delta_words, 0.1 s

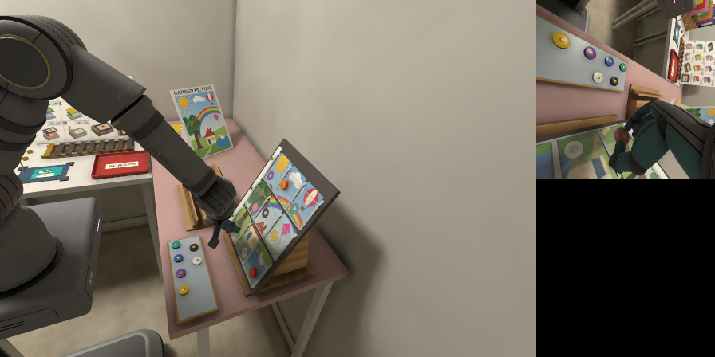R -46 499 482, 56 79 26, -75 35 57, 11, tips 14 21 90, 14 54 92, 5 36 61. Base. Camera 611, 6 56 83, 99 -11 0

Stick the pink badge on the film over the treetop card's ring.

R right 19 up 24 away 23 tipaway 5 tipright 11 close 2t500500500i500499500m500500500
